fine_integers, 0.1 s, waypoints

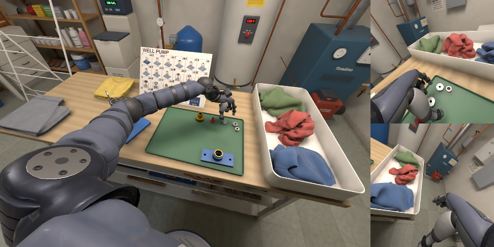R 517 -325 274, 0 0 -100, 100 0 0, 96, tips 15 -12 123, 21 106 124, 4 106 125, -13 107 122, -28 104 102. L 660 177 78, -10 -36 -93, -97 26 0, 45, tips 15 -5 124, 15 -88 126, 7 -43 74, -10 -40 66, -21 -39 60. Base. Head 36 47. Camera 115 47 585, 55 40 -73, 59 -81 0
51677,-32518,27364,-22200,-22219,9,9600,1494,-1202,12307,2111,10564,12424,395,10632,12533,-1255,10667,12163,-2815,10435,10223,66042,17734,7768,17199,-22340,3340,4547,1491,-509,12420,1509,-8799,12556,664,-4312,7413,-986,-4048,6572,-2132,-3887,5955,0,0,0,6272,8216

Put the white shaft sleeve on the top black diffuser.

51572,-32584,27375,-22196,-22208,1,9600,1492,-1200,12307,2112,10562,12425,393,10631,12533,-1256,10666,12164,-2816,10434,10224,67789,15090,6212,16282,-22935,3246,4535,1476,-474,12417,1512,-8883,12551,665,-4313,7424,-992,-4111,6528,-2108,-3890,5961,17,0,-11,6256,8216
